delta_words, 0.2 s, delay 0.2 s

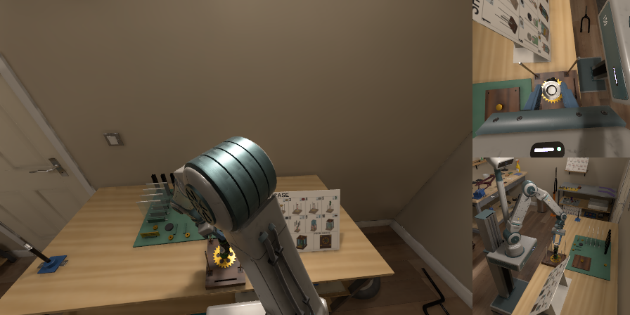R -54 586 357, 50 87 5, 10 0 -99, 38. Base. Camera 811, 0 55 83, 100 0 0

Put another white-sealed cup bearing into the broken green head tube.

R down 18 tipaway 0 close 10 B500500500
